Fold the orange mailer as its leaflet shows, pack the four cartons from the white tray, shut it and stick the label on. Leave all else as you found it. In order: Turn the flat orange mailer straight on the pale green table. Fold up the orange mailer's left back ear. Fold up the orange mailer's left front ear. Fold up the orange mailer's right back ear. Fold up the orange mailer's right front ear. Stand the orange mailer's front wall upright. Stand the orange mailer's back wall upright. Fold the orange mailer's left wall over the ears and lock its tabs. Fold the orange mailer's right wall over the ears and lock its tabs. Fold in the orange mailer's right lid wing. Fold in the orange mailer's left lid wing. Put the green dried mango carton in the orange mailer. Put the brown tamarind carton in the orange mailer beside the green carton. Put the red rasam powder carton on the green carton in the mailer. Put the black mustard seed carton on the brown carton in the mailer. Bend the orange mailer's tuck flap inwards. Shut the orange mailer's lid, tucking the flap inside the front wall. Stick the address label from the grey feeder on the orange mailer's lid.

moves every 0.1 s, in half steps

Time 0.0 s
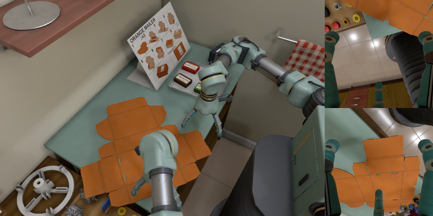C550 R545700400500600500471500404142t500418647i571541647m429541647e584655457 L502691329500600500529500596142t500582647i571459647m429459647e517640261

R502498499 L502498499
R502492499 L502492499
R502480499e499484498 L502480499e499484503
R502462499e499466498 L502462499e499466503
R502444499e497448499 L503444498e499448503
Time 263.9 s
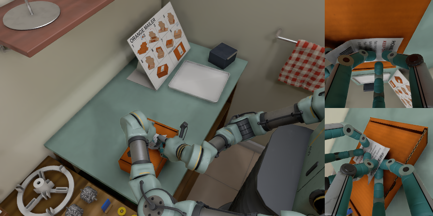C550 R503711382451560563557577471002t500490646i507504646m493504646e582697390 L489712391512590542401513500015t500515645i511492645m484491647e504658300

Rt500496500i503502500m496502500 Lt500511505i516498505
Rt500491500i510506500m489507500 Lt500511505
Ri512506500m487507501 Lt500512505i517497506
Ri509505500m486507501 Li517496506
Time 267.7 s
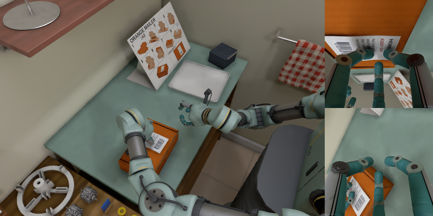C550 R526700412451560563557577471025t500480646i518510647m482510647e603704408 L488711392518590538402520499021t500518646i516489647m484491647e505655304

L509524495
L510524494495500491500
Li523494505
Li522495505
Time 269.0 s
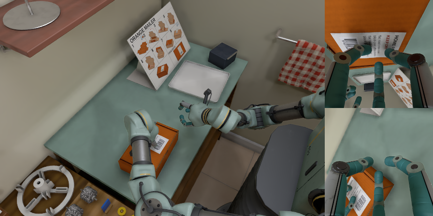C550 R526700413451560563557577471025t500480646i518510647m482510647e603704408 L492710390509590543401510499028t500520647i526490650m484491647e502656296

L555504471i508497502
L543512478i504499501
L528518485i502499501
L516524492i500499500
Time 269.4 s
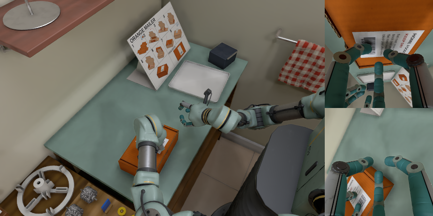C550 R526700412451560563557577471025t500480646i518510647m482510647e603704407 L498710387509590543401510499025t500518647i525493649m484491647e502658291

L510528496i501498501
L506530499i502497502
L505526501i503495503
Li505494504
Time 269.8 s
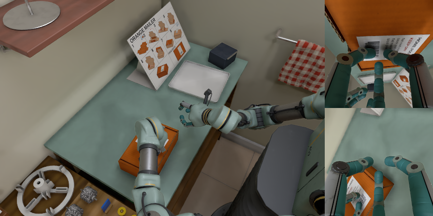C550 R526700412451560563557577471025t500480646i518510647m482510647e603704408 L499712386509590543401510499019t500518647i515494645m484491647e502659291

Li507493504
Lt500501500i509494504
hold
Li511496505
Lt500503501i512496505
Rt500493501i506503500m495503500 L507498500t500511502i519493505m494496500
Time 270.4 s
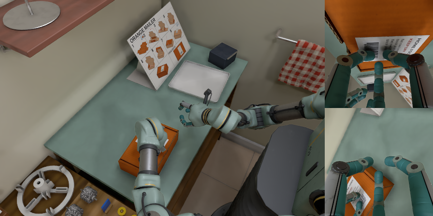C550 R526700412451560563557577471025t500480646i518510647m482510647e603704408 L499713386509590543400510499018t500517646i512490645m484491647e502660291

Rt500485501i513507500m487508500 L506458499497500495500t500521501i530487503m486492500
Rt500483500i515509500m485509500 L501424486496500493500t500528500i537482501m483490500
L489408451t500519499i536483499
L476412414t500505500i510495498
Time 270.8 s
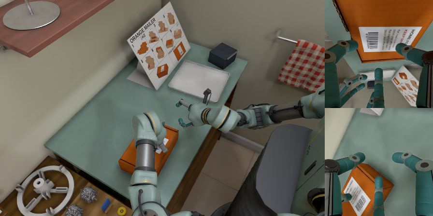C550 R526700413451561563557577471059t500463647i532519647m468519647e603704408 L498704383511590542401512499073t500543646i547474647m468481647e501655290

L468432382499500498500t500497500i492504499
Ri501500500 L464446368i486507500
L461454362t500497500i489505500
L459458363
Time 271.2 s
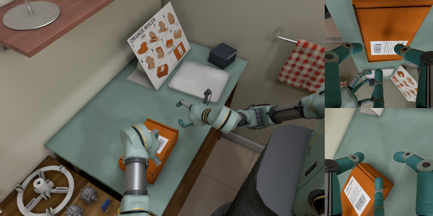C550 R526700412451560563557577471061t500462647i533519647m466519647e603704407 L492695364511590542401513499063t500539646i536480647m467481647e498649273

L461460362i497501500
R503498501 L464464376
L477474413
hold
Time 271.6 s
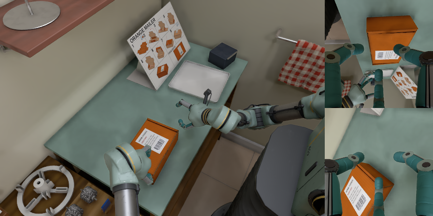C550 R526700412451560563557577471061t500462647i534519647m466519647e603704408 L487691346511590542401513499061t500538646i534481647m467481647e500645255

hold
hold
hold
hold
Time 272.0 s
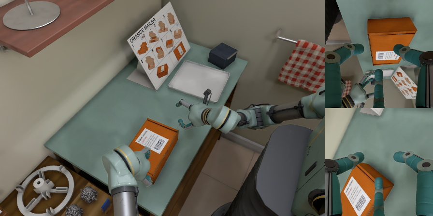C550 R526700413451560563557577471061t500462647i534519647m466519647e603704408 L486690345512590541401513499061t500538646i534481647m467481647e500645254

hold
hold
R504496500
hold
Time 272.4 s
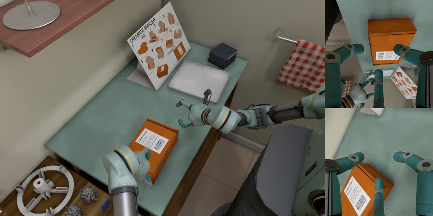C550 R526700412451560563557577471061t500462647i534519647m466519647e603704408 L486690345512590541401513499061t500538646i534481647m467481647e500645254

hold
hold
hold
R504498500
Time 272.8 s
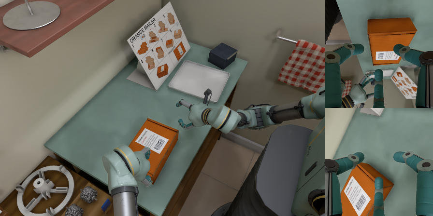C550 R526700412451560563557577471061t500462647i534519647m466519647e603704407 L486690345512590541401513499061t500538646i534481647m467481647e500645254

hold
hold
hold
hold
hold
R503496501
done
